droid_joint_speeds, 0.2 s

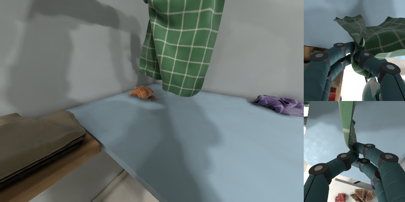R joints 135 46 -74 66 111 -110 55, 531 -84 349, 0 -1 -100, 100 -1 0, 0, tips 0 -2 144, 12 5 148, -12 -2 145. L joints 142 46 -93 64 -58 101 -62, 548 84 334, 0 -1 -100, -35 -94 1, 0, tips 0 5 146, 12 -4 147, -12 -5 148. Torso joints 423. Base. Head 10 22. Camera 193 16 173, 91 16 -38, 17 -98 0

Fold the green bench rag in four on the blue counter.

[0.00, 0.00, 0.00, 0.00, 0.00, 0.00, 0.00, 1.00, 0.000, 0.000, 0.000, 0.000, 0.000, 0.000, 0.000, 0.000, 0.000, 0.00, 0.00, 0.00, 0.00, 0.00, 0.00, 0.00, 1.00, 0.000, 0.000, 0.000, 0.000, 0.000, 0.000, 0.000, 0.000, 0.000, 0.000, 0.000, 0.000, 0.00, 0.00, 0.00]
